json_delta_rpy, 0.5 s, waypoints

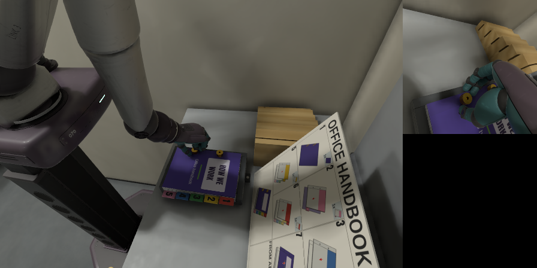R 348 133 62, 0 1 -100, 70 71 0, 25, tips 14 26 124, 24 66 125, 6 66 125, -10 42 59, -22 41 52. Base. Camera 535 -267 586, -25 64 -72, 97 22 -13

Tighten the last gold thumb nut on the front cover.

{"arm": {"position": {"x": -0.4, "y": 1.2, "z": 6.1}, "rotation": {"roll": -0.1, "pitch": 0.2, "yaw": 10.4}, "grip": 0.27, "thumb": {"thumb_x": 0.8, "thumb_y": -0.2, "thumb_z": 0.0}, "index": {"index_x": 0.0, "index_y": 0.9, "index_z": 0.7}, "middle": {"middle_x": 0.0, "middle_y": 0.7, "middle_z": 0.0}, "ring": {"ring_x": 0.0, "ring_y": -2.4, "ring_z": 6.1}, "little": {"little_x": 1.2, "little_y": -2.2, "little_z": 6.8}}, "base": {"forward": 0.0, "left": -0.1, "turn_left": 0.0}}
